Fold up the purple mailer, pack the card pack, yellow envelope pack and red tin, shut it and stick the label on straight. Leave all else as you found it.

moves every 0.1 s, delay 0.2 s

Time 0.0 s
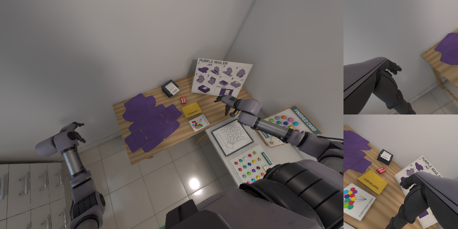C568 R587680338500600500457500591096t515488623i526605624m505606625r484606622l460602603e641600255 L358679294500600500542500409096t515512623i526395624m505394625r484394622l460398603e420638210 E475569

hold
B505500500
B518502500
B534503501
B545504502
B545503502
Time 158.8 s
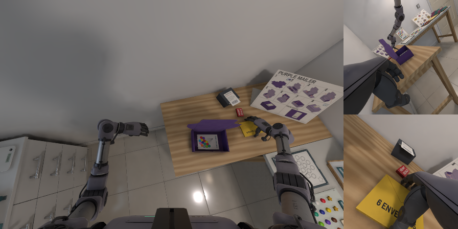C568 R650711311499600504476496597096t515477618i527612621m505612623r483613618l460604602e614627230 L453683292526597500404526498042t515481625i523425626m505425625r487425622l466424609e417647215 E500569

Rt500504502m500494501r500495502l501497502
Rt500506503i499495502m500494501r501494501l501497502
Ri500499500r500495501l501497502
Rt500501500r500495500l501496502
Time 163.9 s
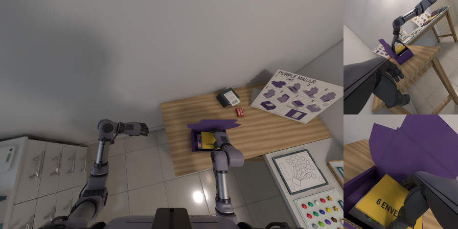C568 R566690285500600505501495600096t516485621i526603625m505603625r484603622l462596606e557646179 L453683292526597501403526498042t515481625i523425626m505425625r487425622l466424609e417647215 E500569

hold
hold
R500510501
R501523502
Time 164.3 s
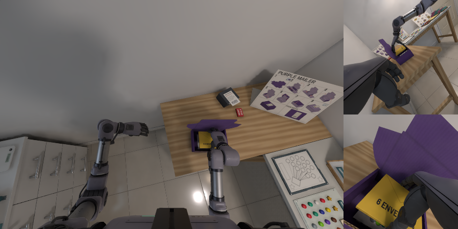C568 R564690285500600505500495600096t516485621i526603625m505603625r484603622l462596606e549646180 L453683292526597500404526498042t515481625i523425626m505425625r487425622l466424609e417647215 E500569

R501529501
R500527500t498514503i499486503
R500521500
R500516500
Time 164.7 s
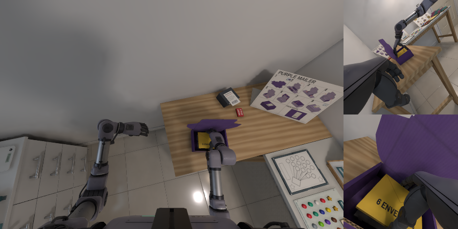C568 R565700286500600505500495600096t516485621i526603625m505603625r484603622l462596606e551646181 L453683292526597500404526498042t515481625i523425626m505425625r487425622l466424609e417647215 E500569

R500511500
R500507500
R500504500
hold
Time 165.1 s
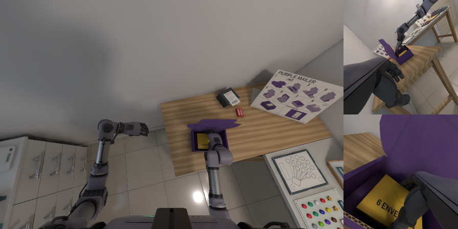C568 R565706286500600505501495600096t515484621i526603625m505602625r484603622l462596606e551647181 L453683292526597500404526498042t515481625i523425626m505425625r487425622l466424609e417647215 E500569

Rt501514503i499487503
hold
Rt501513503i499488503m500492501r500497501
R500501499t500506502i500495502m500497501r500499500
R500501498t499500500i500499500m500501500r500501500
R500495497t499500500i500500499l500501500
R500488498t500500499m500501500r500501500
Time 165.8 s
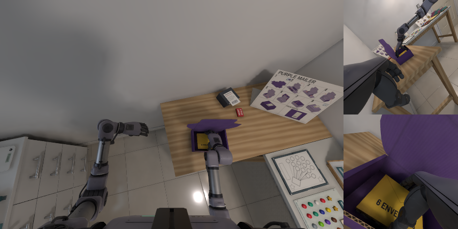C568 R565707286500600505500495600096t515483621i526603625m505603626r484603622l462596606e551646181 L453683292526597500404526498042t515481625i523425626m505425625r487425622l466424609e417647215 E500569

R500488500t500500499i500502499m500501500r500501500l500501499
Rt500498499i501505499m500502500r500503499l499503499
Ri501510496m500506498r499506498l499504498
Rl498507496
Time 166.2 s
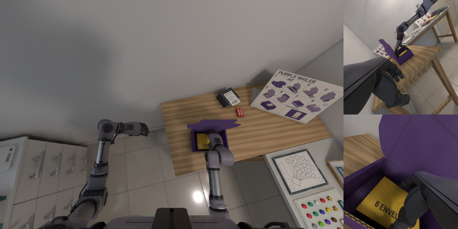C568 R565703285500600505501495600096t514482620i525600626m505604626r484604622l462596606e551646180 L453683292526596500404526498042t515481625i523425626m505425625r487425622l466424609e417647215 E500569

R500499500t501500500i500502499m500500499r500500501l499503498
R500488500t501503502i499494502m500495500r501495501l501496502
R500472500t501506504i499491503m500492501r501491501l501494503
R508466498t500509504i499490502m500490501r501490500
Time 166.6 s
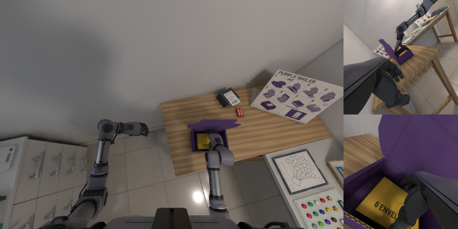C568 R565703285500600504501496600096t515483620i526609623m505606625r484609621l460601603e551646180 L453683292526597500404526498042t515481625i523425626m505425625r487425622l466424609e417647215 E500569

R519469496t500511503i499492501m500494501r501490500l501497501
R534479493t500510501m500495500r500495500l500499501
R546489490i500496500m500496500r500495500l500499501
R551495491500502500500t500504500i500496500l501497502
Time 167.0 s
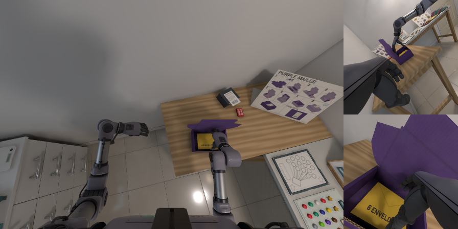C568 R570689284500600505501495600087t515494624i525596626m505595626r485596621l462595606e564644177 L452683292526597500404526498042t515481625i523425626m505425625r487425622l466424609e417647215 E500569

R553497493500504500500i500499500m500499500l500498501
R554499497500506500500t500511501i500496501m500497500l501498501
R554500500500508500500t499502500i500499500m500500499l500501500
R554501503500509500500t500504500i500498500m500499500l500499501
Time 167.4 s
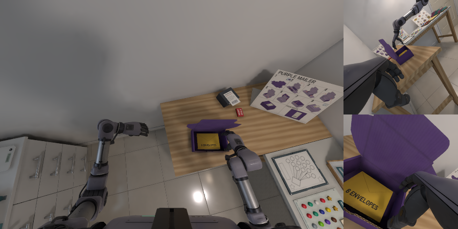C568 R589687281500600505503495600079t516499624i525593626m505592626r485592621l462593608e594633173 L453683292526596500404526498042t515481625i523425626m505425625r487425622l466424609e417647215 E500569

R553501504500510500500t500497499i500501499m500501500
R553502503500511499500
R552501503500510499500t500498500
R536501502500507500500
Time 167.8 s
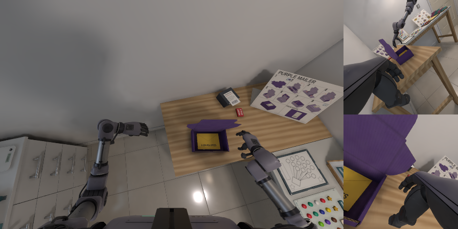C568 R612687281500600504516496599072t515504625i524591626m505591625r485592621l463591608e621612179 L453683292526596500404526498042t515481625i523425626m505425625r487425622l466424609e417647215 E500569

R515500502
R502501500
hold
hold
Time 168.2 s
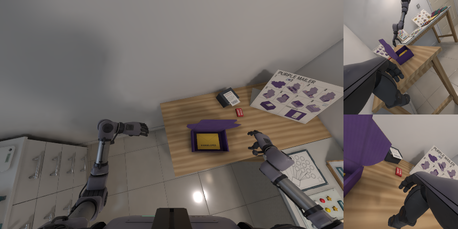C568 R628688282501600504526496596075t515502625i525592625m505591625r485592621l463592608e630601185 L453683292526596500404526498042t515481625i523425626m505425625r487425622l466424609e417647215 E500569

B502494500
B505481500
B510466500
B513455500
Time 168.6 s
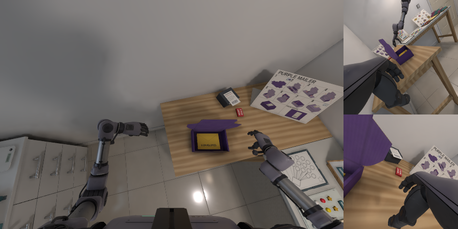C569 R627688282501600504526496596075t515502625i525592625m505591625r485592621l463592608e630602185 L452683292526597500403526498042t515481625i523425626m505425625r487425622l466424609e417647215 E500569

B514453500
B511461500
B507474500
B503489500
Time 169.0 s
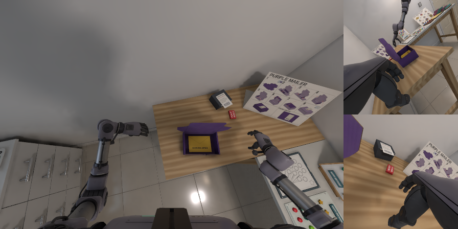C568 R628687282501600504526496596075t515502625i525592625m505591625r485592621l463592608e630602185 L453683292526596501404527498042t515481625i523425626m505425625r487425622l466424609e416647215 E500569

hold
hold
hold
hold
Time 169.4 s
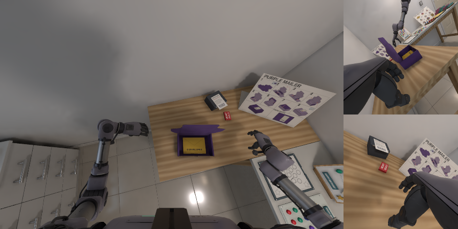C568 R628688282501600504526496596075t515502625i525592625m505591625r485592621l463592608e630602185 L453683292526597500403526498042t515481625i523425626m505425625r487425622l466424609e417647215 E500569

hold
hold
R497501506502493498500
R495502513503485496500
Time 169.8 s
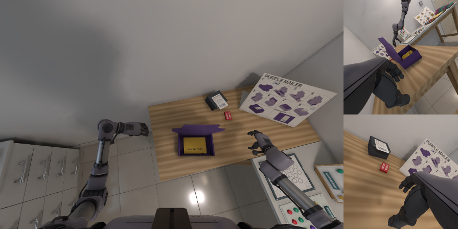C568 R628688282501600504526496596075t515502625i525592625m505591625r485592621l463592608e630602185 L453683292526597500404526498042t515481625i523425626m505425625r487425622l466424609e417647215 E500569

R493502516504482495500
R494502515504483496500
R495503514503483496500
R494503515503482495500
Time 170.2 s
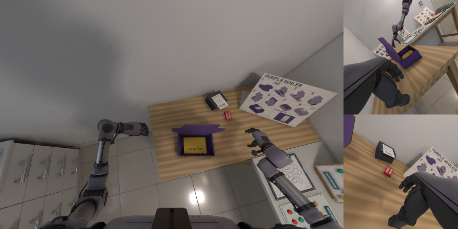C568 R626688287505600508508491599075t515502625i525592625m505591625r485592621l463592608e627607185 L453683292526597500403526498042t515481625i523425626m505425625r487425622l466424609e417647215 E500569

R494502515504482495500
R494502515504482495500
R495502515504483495500
R494502515504483495500
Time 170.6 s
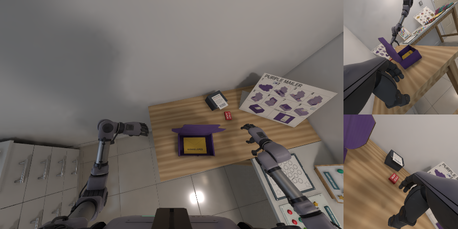C568 R623689293508599515482487597075t515502625i525592625m505591625r485592621l463592608e624613188 L453683292526597501403526498042t515481625i523425626m505425625r487425622l466424609e417647215 E500569

R494503515504482495500
R495503515503482495500
R495502515503482495500
R494502515504482496500
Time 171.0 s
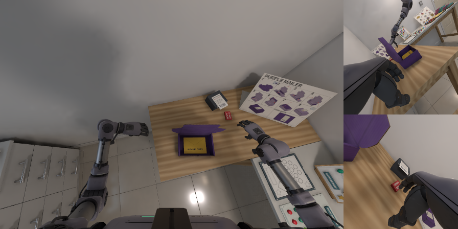C568 R621691300510597523457483588075t515502625i525592625m505591625r485592621l463592608e623617193 L453683292526597501403526498042t515481625i523425626m505425625r487425622l466424609e417647215 E500569

R494502515504482496500
R495502515503482495500
R495502514503483495500
R494502515504482496500
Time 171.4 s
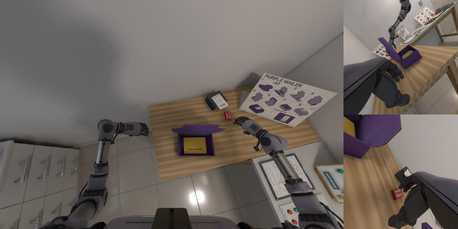C568 R619692307509595531433483572075t515502625i525592625m505591625r485592621l463592608e622620201 L453683292526597501403526498042t515481625i523425626m505425625r487425622l466424609e417647215 E500569

R495502515504482496500
R495503515504482495500
R495503515503483495500
R495503515503483496500
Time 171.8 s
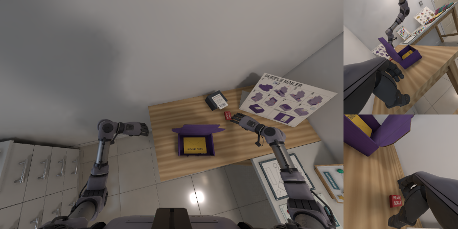C568 R616692314506592539416484551075t515502625i525592625m505591625r485592621l463592608e619625210 L453683292526597501403526498042t515481625i523425626m505425625r487425622l466424609e417647215 E500569

R495502516504483496500
R495502516504483495500
R495503515503482495500
R496505515503483495500
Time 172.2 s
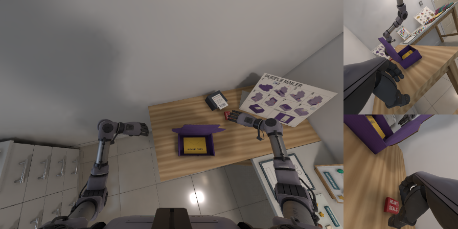C568 R614693321501589545404488527075t515502625i525592625m505591625r485592621l463592608e614629222 L453683292526597501403526498042t515481625i523425626m505425625r487425622l466424609e417647215 E500569

R497513514503485496500
R497522511503488497500
R497516506501493498500
hold
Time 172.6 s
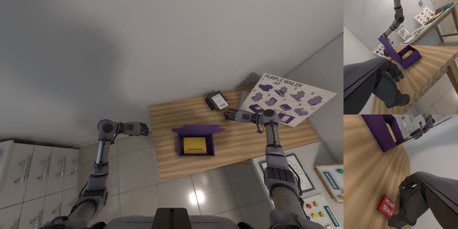C568 R612697327495587549400494501075t515502625i525592625m505591625r485592621l463592608e607630237 L453683292526597501404526498042t515481625i523425626m505425625r487425622l466424609e417647215 E500569

hold
hold
R500508500t500501500i500497500m500498500r500498500l501494501
R500515500t500504500i499494500m500495500r500495500l502491501
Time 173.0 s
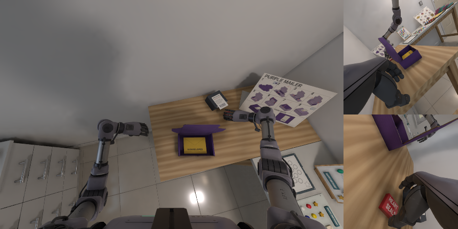C568 R611701329494587550400495495075t515502625i525592625m505591625r485592621l463592608e604630243 L453683292526597500404526498042t515481625i523425626m505425625r487425622l466424609e417647215 E500569

R499517500i499494500m500495500r500495500l502492501
R500516500t500504500i499494500m500495500r500495500l501494500
R500512500t500504500i499494500m500495500r500495500l501494500
R500508500t500504500i499495500m500495500r500495500l501495500
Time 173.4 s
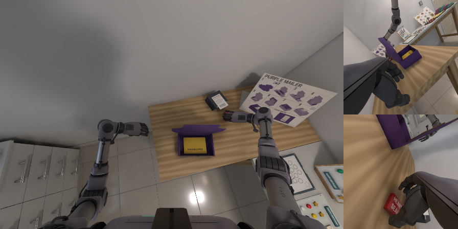C568 R611706329494587549400495495067t515505625i524586625m505587625r486588621l464583609e602630246 L453683292526597501404526498042t515481625i523425626m505425625r487425622l466424609e417647215 E500569

R500504500t500504500i499495500m500495500r500495500l501495500
Rt500504500i500495500m500495500r500495500l501495500
Rt500504500m500495500r500495500l501495500
Rt500504500i500495500m500495500r500495500l501495500
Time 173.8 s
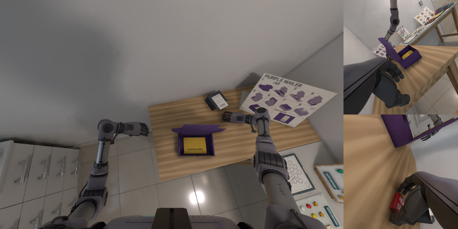C568 R611709329493587550400495495057t515509625i524581625m505581625r486582621l466576609e600629250 L453683292526597501404526498042t515481625i523425626m505425625r487425622l466424609e417647215 E500569

Rt500505500i500495500m500495500r500495500l501495500
Rt500505500m500495500r500495500l501495500
Rt500505500i500495500m500495500r500495500l501495500
Rt499500500m500500499r500495500l501495500
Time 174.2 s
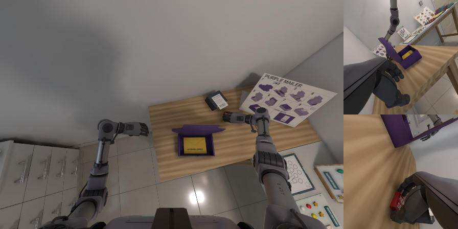C568 R611709329493587549400495495047t515514625i523578625m505575625r487575621l467570609e600629250 L453683292526597500404526498042t515481625i523425626m505425625r487425622l466424609e417647215 E500569

Ri500495500r500495500l501495500
Ri500495500r500495500l501495500
Rr500495500l501495500
Ri499494500m500501501r500495500l501495500
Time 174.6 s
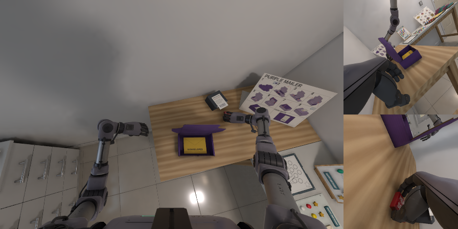C568 R611709329493587549400495495046t515515625i523576626m505574625r487569621l469563609e600629250 L453683292526597500404526498042t515481625i523425626m505425625r487425622l466424609e417647215 E500569

Rr500495500l501495500
Ri499493500r500495500l501495500
R501501500t501506499i500496499m500499499r500505500l499507500
Rt501513498i499493498m500497499l497513500
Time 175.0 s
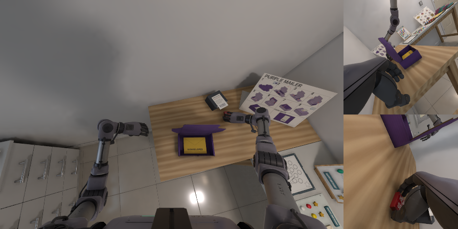C568 R610709329493587549400495495045t515515625i523574626m505575626r488563621l470557609e600629250 L453683292526597500404526498042t515481625i523425626m505425625r487425622l466424609e417647215 E500569

Rt501519497i499491498m500496499
Rt501519497i499488498m500495499
Ri499487498m500494499
hold
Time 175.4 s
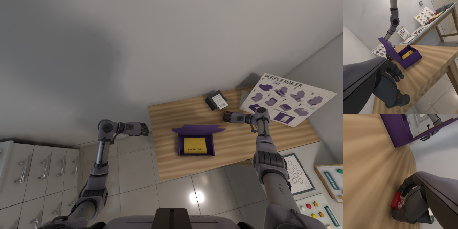C568 R611709329493587549400495495042t514518624i523574626m505575625r487567622l468567609e600628250 L453683292526597500404526498042t515481625i523425626m505425625r487425622l466424609e417647215 E500569

hold
R501499499t503518497i499487497
R501497500
R500492500t503515498i499489498m500495499
R500488500t502513498i499491498m500496499
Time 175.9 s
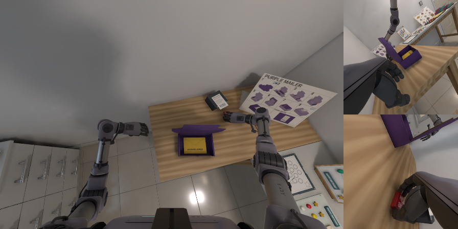C568 R611709329494587549400495495041t514518624i523574626m505574625r487568622l468568609e600629250 L453683292526597501404526498042t515481625i523425626m505425625r487425622l466424609e417647215 E500569

R501483499
R501479500
R500476501
R500476500
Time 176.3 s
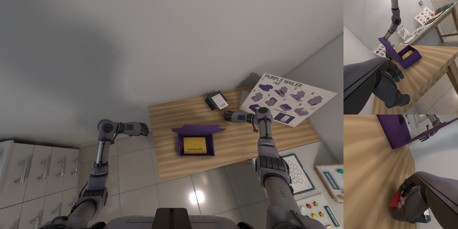C568 R611704329494587549400496495041t515518625i523574626m505574625r487568622l468568609e603630245 L453683292526597500404526498042t515481625i523425626m505425625r487425622l466424609e417647215 E500569

R499486499
hold
R499500500
hold
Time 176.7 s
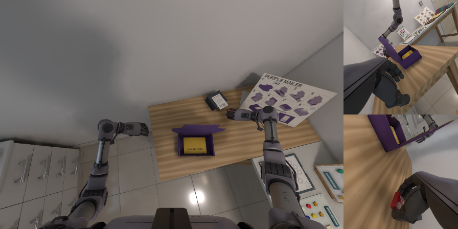C568 R611695329494587549400496495041t515518625i523574626m505574625r487568622l468568609e606630239 L453683292526596500404526498042t515481625i523425626m505425625r487425622l466424609e417647215 E500569

R501499497
R502497479
R502494459501501500500
R502493448t501514497i499490498
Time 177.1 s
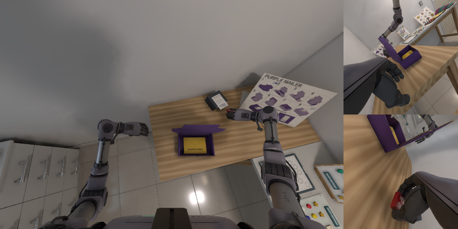C568 R611695328494587549400496495041t515518625i523574626m505574625r487568622l468568609e607630239 L453683292526597501404526498042t515481625i523425626m505425625r487425622l466424609e417647215 E500569

R501492447t502516497i499489498m500496499
R498492450500501501500t502518497i499488498m500495499
R494493450t502519497
R490494450
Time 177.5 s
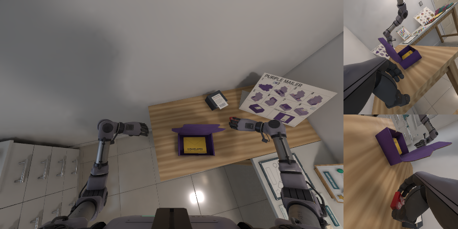C569 R612692308495586550400496496041t514518624i523573626m505574625r487568622l468568609e620624215 L453683292526596500404526498042t515481625i523425626m505425625r487425622l466424609e417647215 E500569

R485495452
R478495456500500500500
R470496461
R461498473
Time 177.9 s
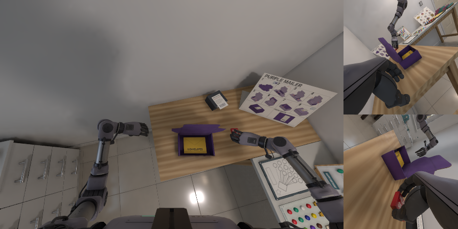C568 R607689287495586550400496498041t514519625i523574626m505574625r487568622l468568609e634602200 L453683292526596500404526498042t515481625i523425626m505425625r487425622l466424609e417647215 E500569

R453498485500501501500
R448498493t502512498i499489498m500496499
R447498497t502513498
R449500499500501500500t502515497i499488497
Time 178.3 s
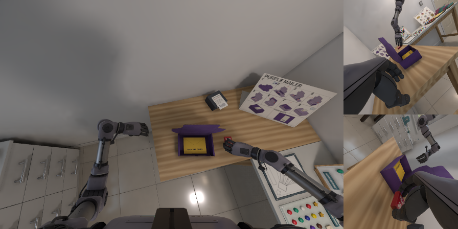C568 R591688275496587550400496498040t514519625i523574626m505574625r487568622l468568609e637592195 L453683292526596500404526498042t515481625i523425626m505425625r487425622l466424609e417647215 E500569

R450500500t502517497i499487498m500495499
R449502499500501500500t502518496i499487497
R449504497
R448505496
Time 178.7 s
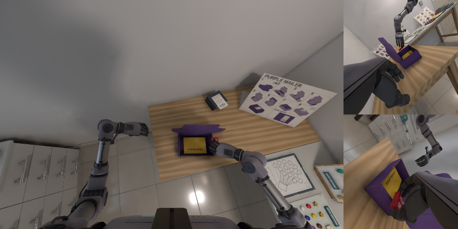C568 R568687274496587550400495499040t515518625i523574626m505573625r487568622l468568609e612622177 L453683292526597500404526498042t515481625i523425626m505425625r487425622l466424609e417647215 E500569

R451505496500501500500t502516497m500497499
R470503498t503517497
R490501500i499486497m500497499
R501500500t502512498i499489498m500498499
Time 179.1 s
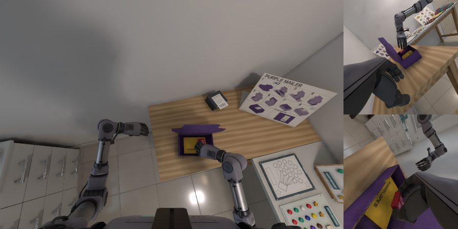C568 R547689272496586550400496501040t514519624i523574626m505572625r487568622l468568609e570641171 L452683292526597500403526498042t515481625i523425626m505425625r487425622l466424609e417647215 E500569

hold
hold
Rm500499500
R500500500
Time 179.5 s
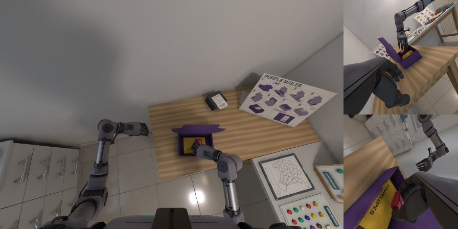C568 R544690272497587550400496501040t515518624i523574626m505572624r487568622l468568609e564642171 L453683292526597500404526498042t515481625i523425626m505425625r487425622l466424609e417647215 E500569

R499500500500499500500
R498508500
R499522500
R500529500
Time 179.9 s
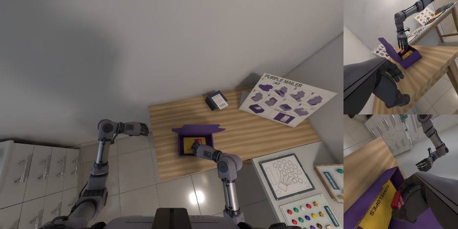C568 R544690272496587550400496500040t515518624i523574626m505572624r487568622l468568609e564642171 L453683292526597500404526498042t515481625i523425626m505425625r487425622l466424609e417647215 E500569

R500528500t502513498
R500520500t502515498i499488498m500498500
R500509500t501513498
Ri499489498m500499500
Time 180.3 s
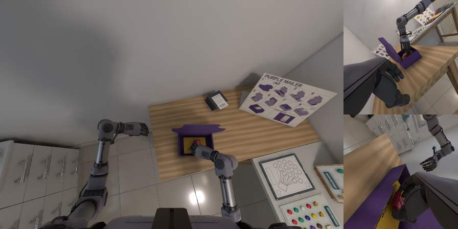C568 R544700272496587550400495500040t515518624i523574626m505572624r487568622l468568609e563643173 L453683292526597500404526498042t515481625i523425626m505425625r487425622l466424609e417647215 E500569

Rt502515497
Rt502517497i499488497m500498500
Rt501508499i499494499m500499500
Rt500499500i500499500m500499500
Ri500501500m500501500r500501500l500501500
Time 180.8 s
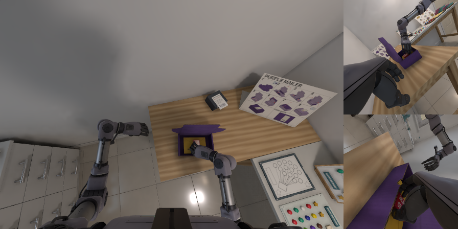C568 R544702272496586550400495500040t515518624i523574626m505572624r487568622l468568609e563643173 L453683292526597500404526498042t515481625i523425626m505425625r487425622l466424609e417647215 E500569

Rt500499500
Ri500501500m500502501r500502500l500502500
Rt500499500i500501500m500502501r500502500
Rt500495500i500505500m500507501r500505500l499505500
